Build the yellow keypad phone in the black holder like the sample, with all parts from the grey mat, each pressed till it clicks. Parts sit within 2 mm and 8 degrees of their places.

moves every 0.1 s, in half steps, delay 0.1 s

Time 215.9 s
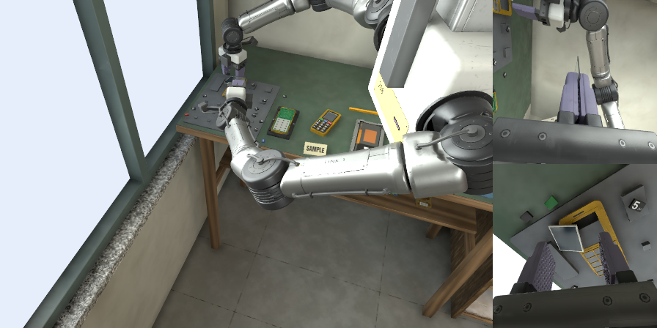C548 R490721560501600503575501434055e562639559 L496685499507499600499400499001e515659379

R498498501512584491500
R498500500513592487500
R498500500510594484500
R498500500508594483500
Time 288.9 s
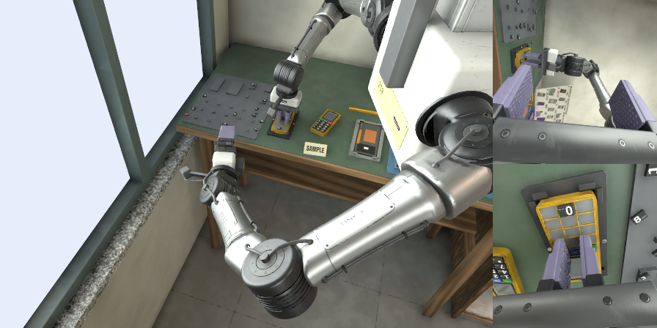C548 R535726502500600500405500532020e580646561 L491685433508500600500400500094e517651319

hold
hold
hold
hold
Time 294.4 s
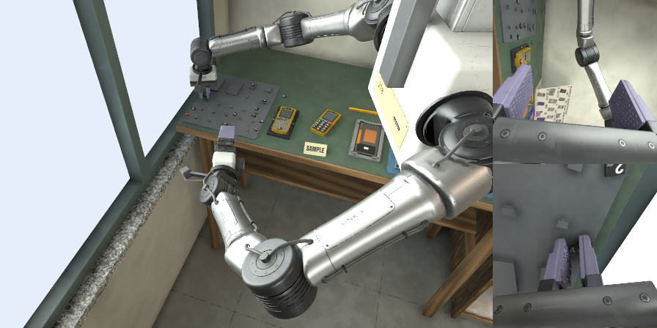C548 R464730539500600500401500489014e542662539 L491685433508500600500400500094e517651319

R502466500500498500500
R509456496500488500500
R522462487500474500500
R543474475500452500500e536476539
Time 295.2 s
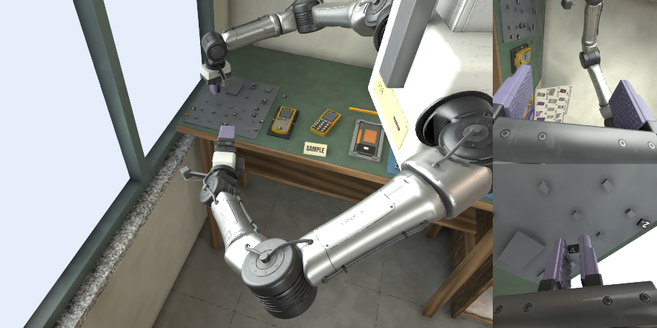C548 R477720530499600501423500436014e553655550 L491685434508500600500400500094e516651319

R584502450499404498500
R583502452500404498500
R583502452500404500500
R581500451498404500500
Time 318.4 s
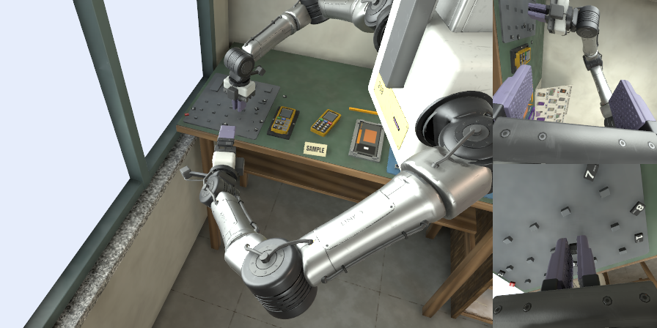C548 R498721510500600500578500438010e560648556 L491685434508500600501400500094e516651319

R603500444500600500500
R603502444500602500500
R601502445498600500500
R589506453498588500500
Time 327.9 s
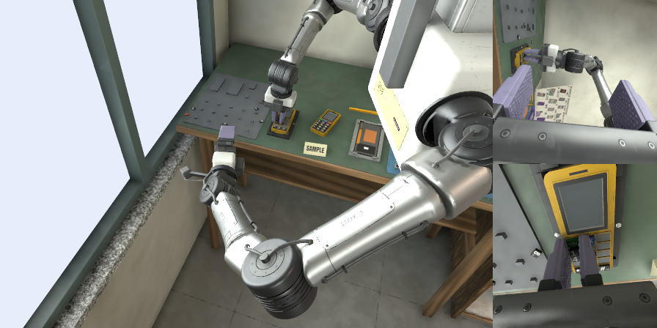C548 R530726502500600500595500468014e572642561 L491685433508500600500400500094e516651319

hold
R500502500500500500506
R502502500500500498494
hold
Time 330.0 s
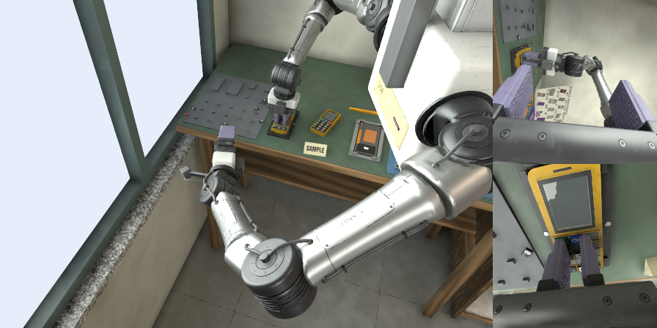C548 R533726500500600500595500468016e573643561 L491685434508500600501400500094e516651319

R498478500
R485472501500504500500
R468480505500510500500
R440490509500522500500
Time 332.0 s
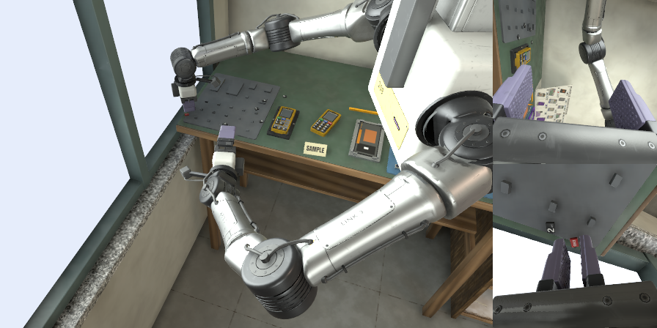C548 R452723512501600499526499404016e530660530 L491685433508500600501400500094e517651319

hold
hold
hold
R502510500
R500520500
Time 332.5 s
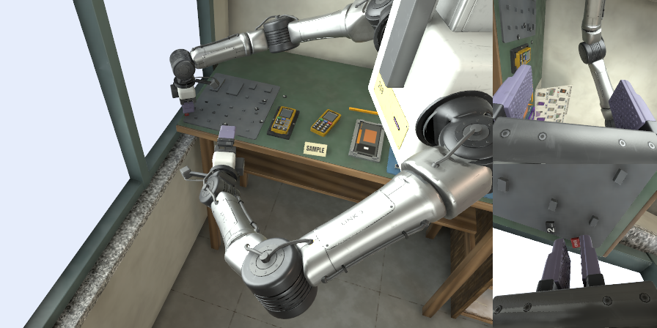C548 R451724512500600500526500403016e529660529 L491685433508500600500400500094e517651319

R500524500500498500500
R500520500
R500514500
R500508500
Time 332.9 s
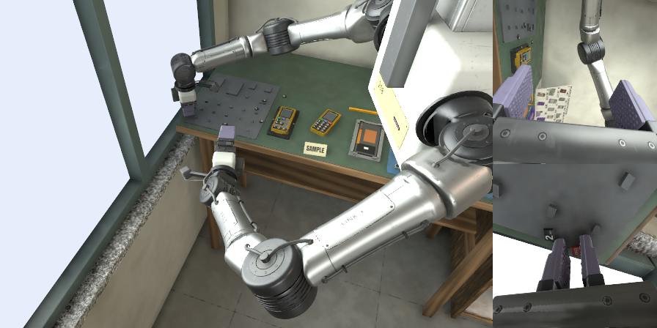C548 R452729512500600500527500404016e529662527 L491685433508500600501400500094e517651319

hold
hold
R500500500500500500492
hold
hold
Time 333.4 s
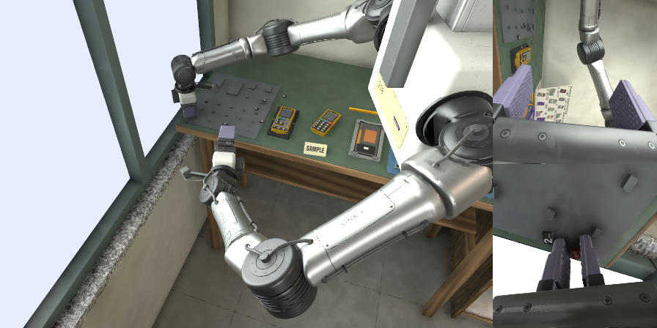C548 R452730512500600500527500404016e529662527 L491685433508500600500400500094e517651319

hold
hold
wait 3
R500482500
R502466500500498500500
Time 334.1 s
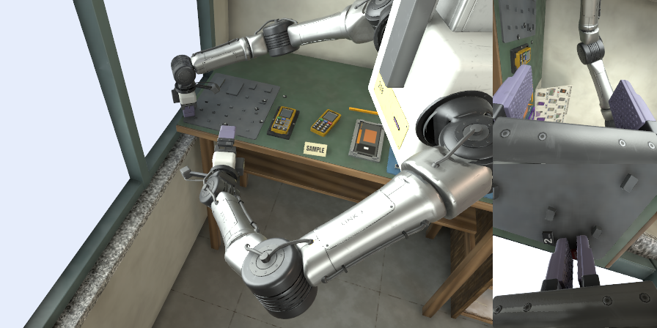C548 R452730512500600500527500404010e529662527 L491685433508500600500400500094e517651319

R513456499500488500500e513478532
R531460497500472500500
R565472495500446500500
R594488491500424500500
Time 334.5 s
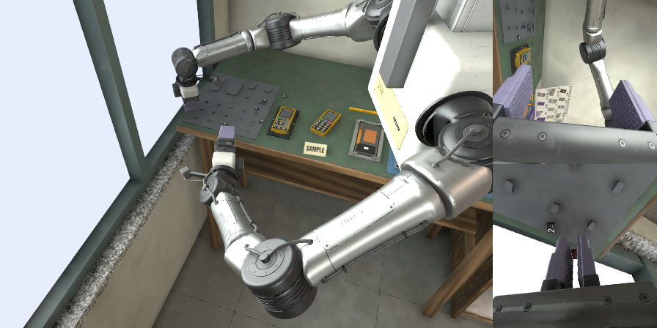C548 R454722512500600500536500407010e532659532 L491685433508500600501400500094e517651319

R611498489500408500500
R618500488500400498500
R618500488500398498500
R620502487499398498500
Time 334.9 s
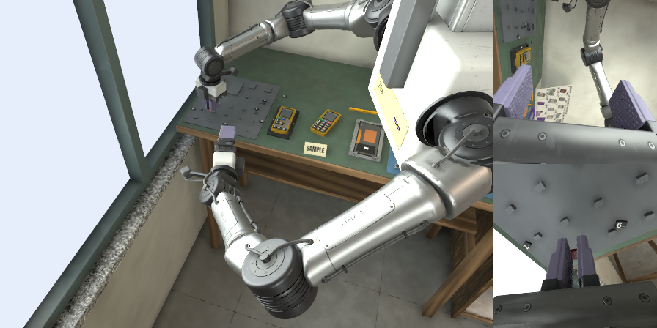C548 R476720509499600501583501445010e546655546 L491685433508500600500400500094e516651319

R618502486499398498500
R620502489498398500500
R620502489500398500500
R620502489500398498500
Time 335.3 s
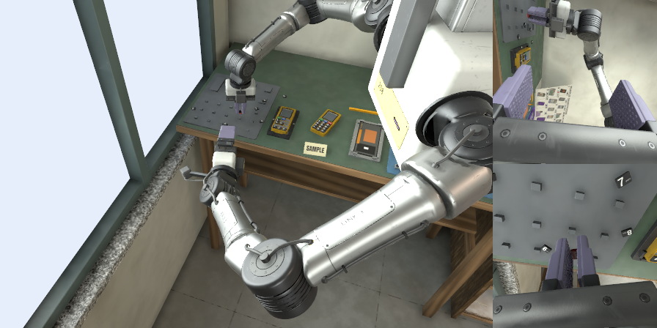C548 R500720506499600500599501515010e559647556 L491685433508500600501400500094e516651319

R618502486500398498500
R614502487499400498500
R601506489498414500500
R580512492500432500500
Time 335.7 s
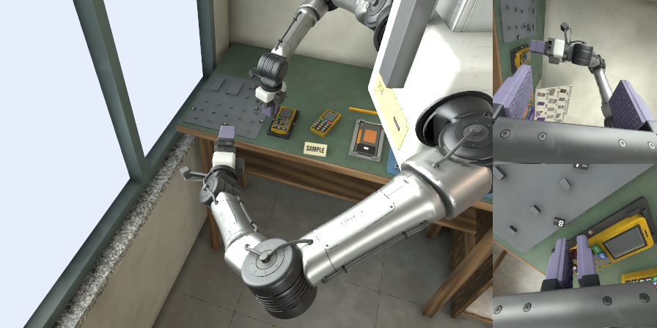C548 R525720503500600500563500577010e570638562 L491685433508500600501400500094e516651319

R550516495500458500500
R523518497500480498500
hold
hold
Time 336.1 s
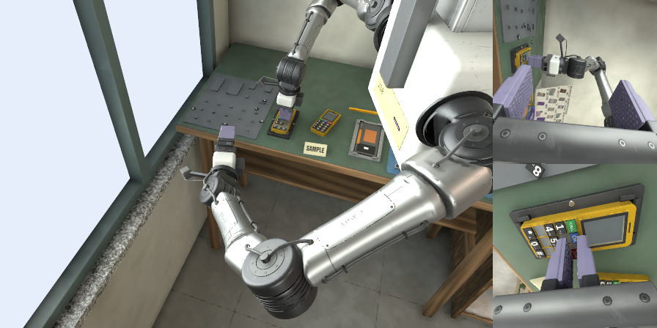C548 R537723502500600500533500594010e573636563 L491685433508500600500400500094e516651319

R500500500500500500500
hold
R500502500
R502506500
R502510500
R501510502
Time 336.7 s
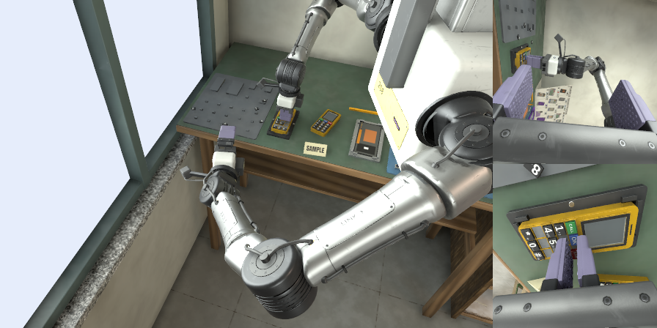C548 R537724502500600500533500594010e573637563 L491685433508500600500400500094e516651319

R500506502
hold
R500502500500500500503
hold
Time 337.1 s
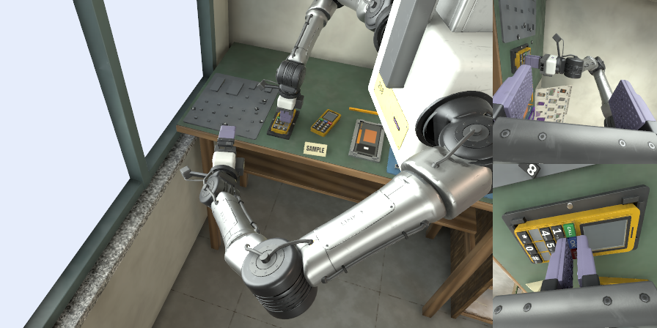C548 R537726502500600500533500594010e573638563 L491685433508500600500400500094e516651319

hold
hold
hold
hold
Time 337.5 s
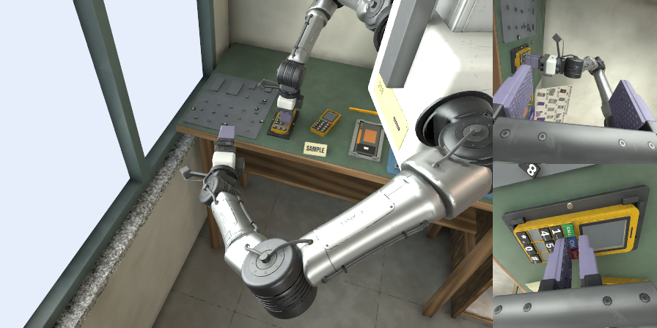C548 R537726502500600500533500594013e573638563 L491685433508500600501400500094e516651319

R500494500
R500490498
R503492486
R507498477
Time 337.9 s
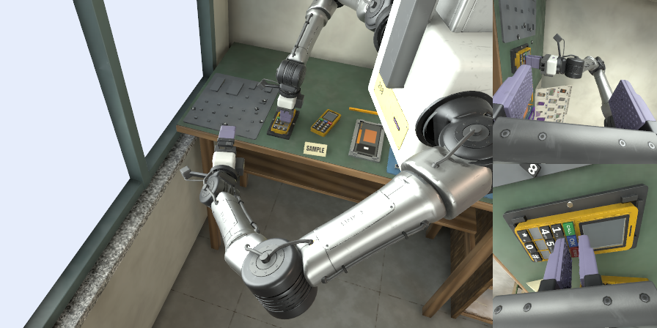C548 R537725502500600500533500594013e573637563 L491685433508500600500400500094e516651319

R506504481
R504508493
R500512500
R500514500
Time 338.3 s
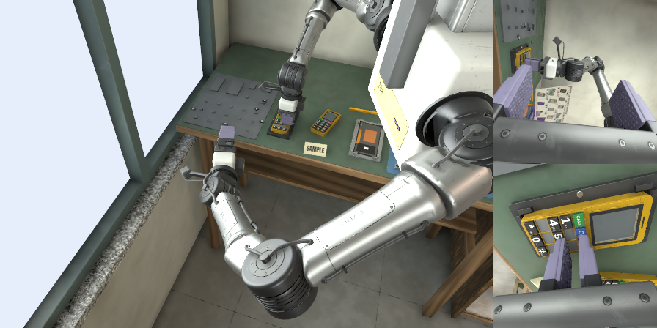C548 R538725499500600500533500594013e572640562 L491685433508500600500400500094e516651319

R500512500
hold
hold
R500494500
R501478502498502500510
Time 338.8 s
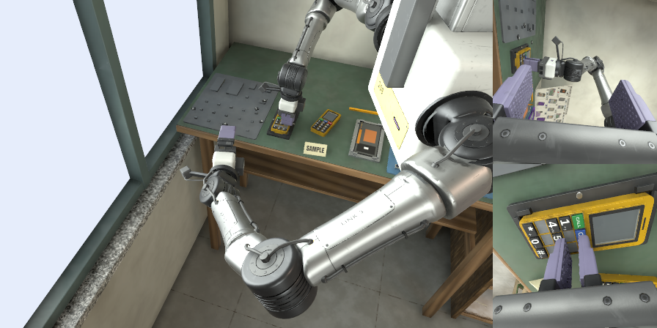C548 R538726499500600500533500594013e572640562 L491685434508500600501400500094e517651319

R499474512498510500500
R500482529500522500500
R498492553500542500500
R501498576500564500500
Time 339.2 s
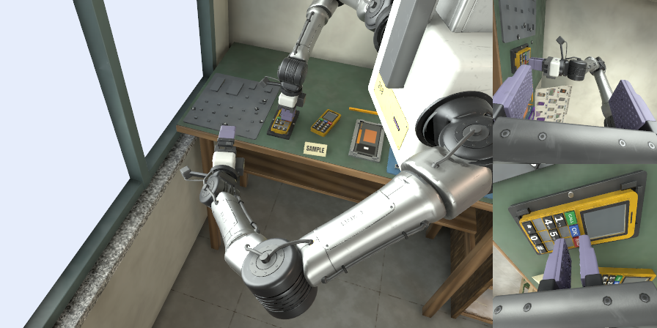C548 R538722502500600500540500592019e574635563 L491685433508500600500400500094e516651319

R500500597500578500500
R500500605500586500500
R500500607500588500500
R499502600500584500500
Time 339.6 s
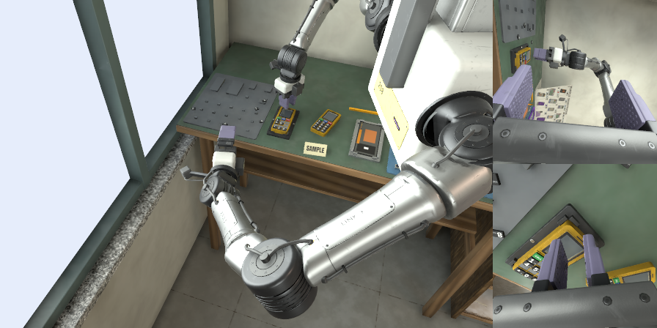C548 R538722520500600500581500559023e580623566 L491685434508500600500400500094e516651319

R499510584500570500500
R500518564500552500500
R502522535500530500500
R501518515500514500500
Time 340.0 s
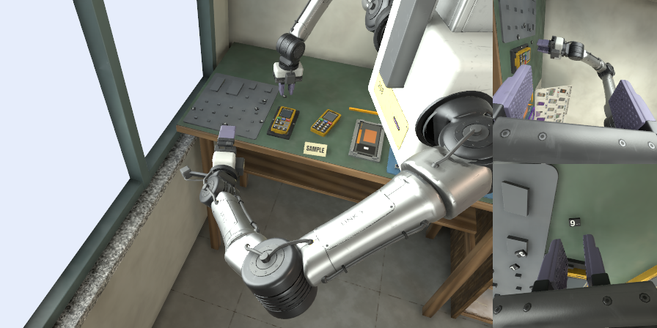C548 R538723538500600499599500511023e584615567 L491685434508500600500400500094e516651319

R499512504
hold
R500500500
hold
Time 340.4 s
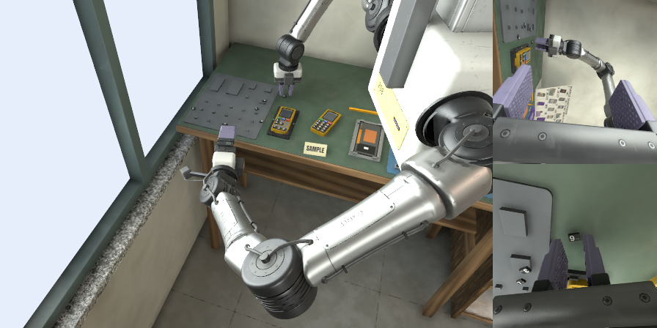C548 R538726540500600499600500505023e583617567 L491685433508500600500400500094e516651319

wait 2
R500510498
R500520498
R500522498
R500518500502500500500
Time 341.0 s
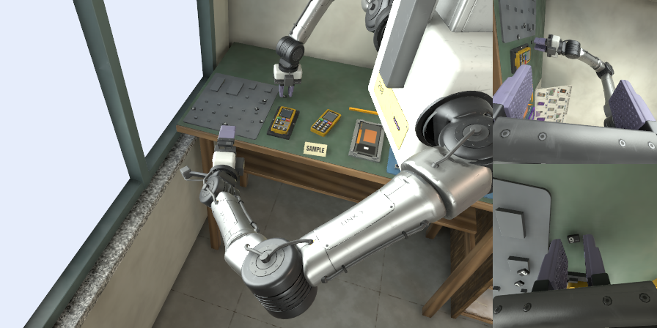C548 R539728540500600499600500505023e583618567 L491685434508500600500400500094e516651319

R500512500
R500508500
R500504500
hold
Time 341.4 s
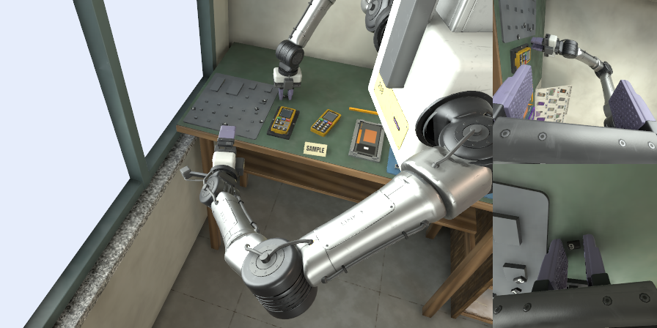C548 R539731540500600500600500505023e582621566 L491685433508500600500400500094e516651319

hold
R500500500500500500487
hold
hold
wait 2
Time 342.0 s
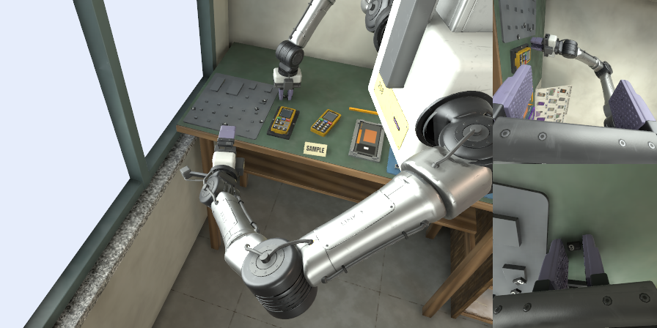C548 R538731540500600500600500505017e582621566 L491685433508500600500400500094e516651319

hold
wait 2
R500482500
R500464498
R499454487500504500500
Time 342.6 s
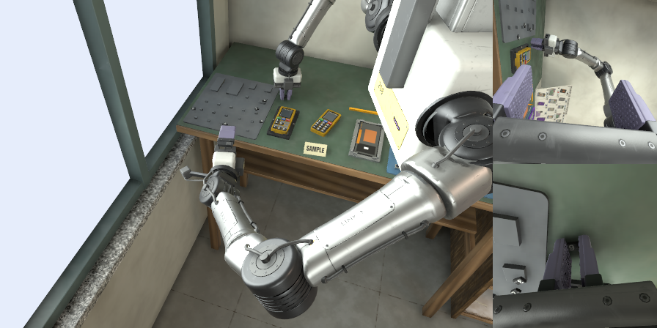C548 R539730539500600500600500505014e582620566 L491685433508500600500400500094e516651319

R497458467498508500500
R496468436500514500500
R497482409500520500500
R495494388500524500500
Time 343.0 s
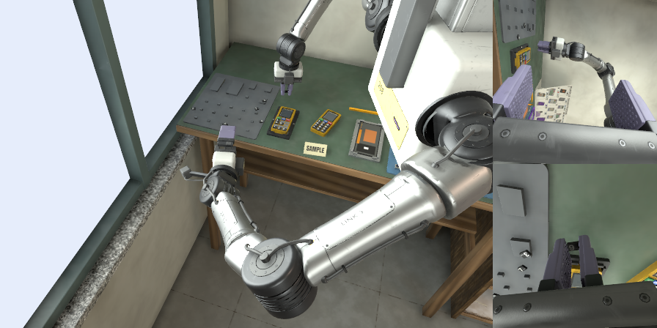C548 R538721533500600500600500500014e583616567 L491685434508500600500400500094e516651319

R495498382498526500500
R493500379498528500500e453578483
R492502383500528500500e448584478
R492506400500524500500
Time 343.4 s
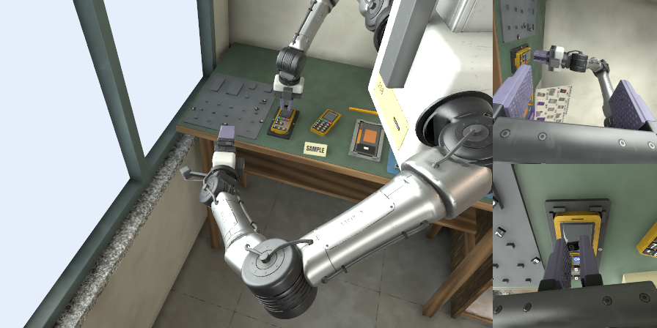C548 R537720509500600500598500481014e577629565 L491685433508500600500400500094e516651319

R498512421500518498500
R499516452500510500500
R499516477500504500500
R501510494
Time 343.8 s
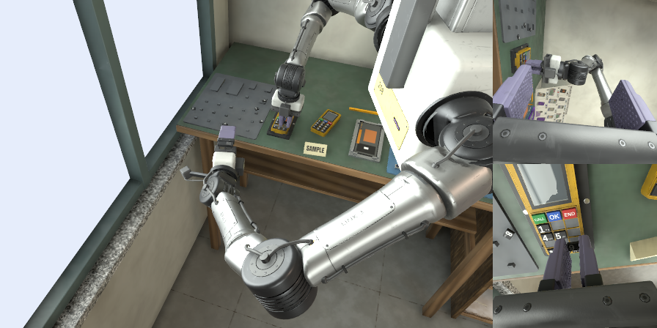C548 R535722492500600500595500468014e568644560 L491685433508500600500400500094e516651319

R502504500
hold
hold
R500506502
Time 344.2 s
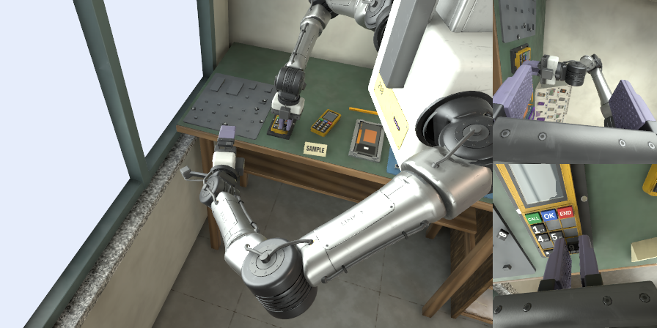C548 R536724491500600500595500468014e568645559 L491685433508500600500400500094e516651319

R498510501
R498510500
R500506500
hold
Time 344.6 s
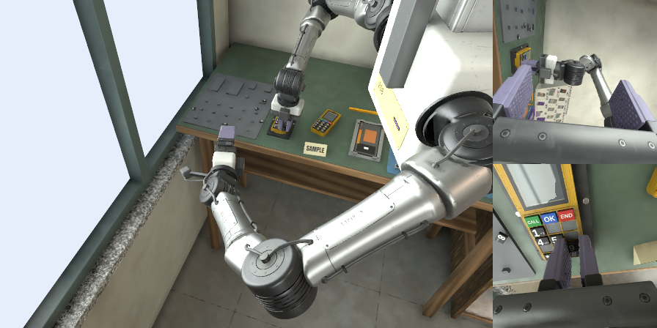C548 R535725492500600500595500468014e568646559 L491685433508500600500400500094e516651319

R500502500500500500514
R500502500500500500503
hold
hold
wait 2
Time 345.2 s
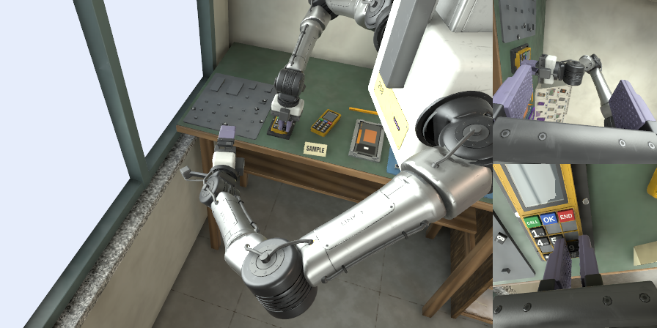C548 R535726492500600500595500468014e568646559 L491685433508500600501400500094e516651319

hold
hold
hold
R498494500
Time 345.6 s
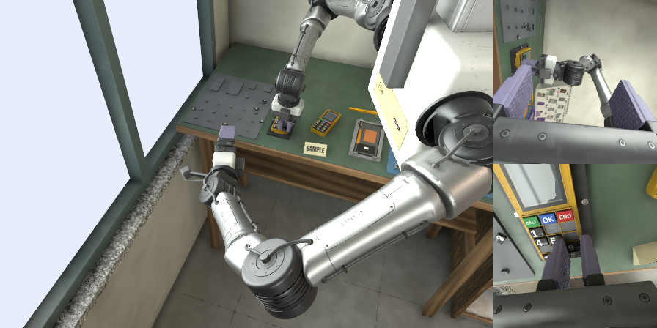C548 R536726492500600500595500468016e568646559 L491685433508500600500400500094e516651319

R496490501
R488490507
R483498512
R487504511
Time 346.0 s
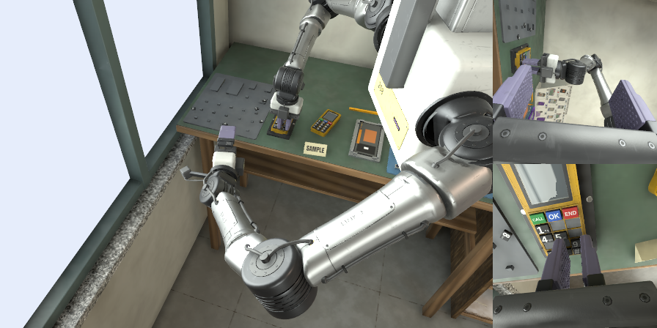C548 R534724492500600500595500468017e568645559 L491685433508500600500400500094e516651319

R495510505
R500514500
R500514500
R502512500
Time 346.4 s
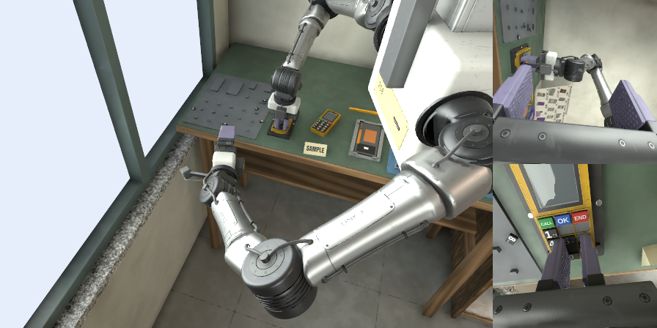C548 R533726493500600500595500468017e567645559 L491685434508500600501400500094e516651319

hold
hold
R502494500
R500478500500502500506
R487474501500506500500
